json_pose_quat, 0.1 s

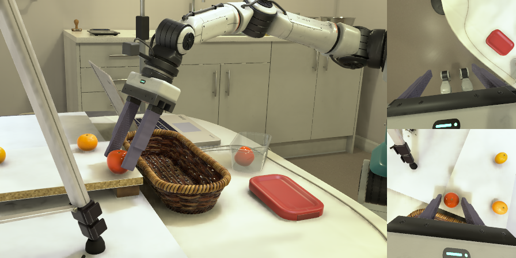R 641 -607 835, 40 -25 -88, -52 -85 0, 64. L 441 -1 998, 0 0 -100, 0 -100 0, 128. Camera 1368 -150 1135, -89 -37 -27, -39 92 3
{"right": {"position": [0.641, -0.607, 0.835], "rotation": [0.066, 0.934, -0.264, 0.232], "gripper": 0.064}, "left": {"position": [0.441, -0.001, 0.998], "rotation": [0.000, 1.000, 0.001, 0.000], "gripper": 0.128}}

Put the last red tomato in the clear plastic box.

{"right": {"position": [0.645, -0.609, 0.827], "rotation": [0.066, 0.933, -0.264, 0.233]}}
